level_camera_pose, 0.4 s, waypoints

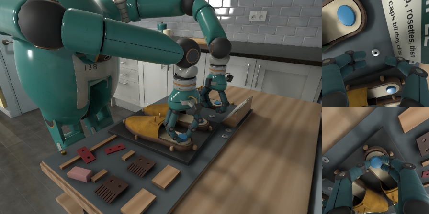R 64 329 507, 2 100 1, -93 2 -37, 21, tips 0 -19 145, 12 19 146, -12 19 147. L 200 351 714, -1 100 -1, 48 0 -88, 37, tips 0 28 130, 12 -26 130, -12 -26 130. Base. Camera 1192, 0 43 90, 100 0 0
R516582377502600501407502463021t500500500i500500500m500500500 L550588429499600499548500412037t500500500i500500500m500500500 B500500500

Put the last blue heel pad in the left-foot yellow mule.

R516582377502600501407502463023t500499500i500502500m500502500 L550588428499600499548500412037m500501500
